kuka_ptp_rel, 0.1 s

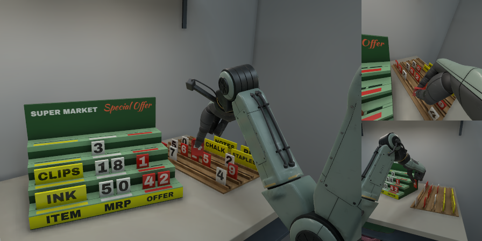R joints -14 4 138 -18 -98 48, 554 77 135, 29 28 -92, 79 -60 7, 0, tips 20 45 148, 23 64 150, 8 54 76, -14 52 68. Torso joints 633. Base. Camera -169 424 416, 90 -35 -27, -36 -93 3

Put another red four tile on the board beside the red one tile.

PTP_REL {A1 -0.87, A2 0.54, A3 -0.59, A4 2.13, A5 0.56, A6 -1.91}
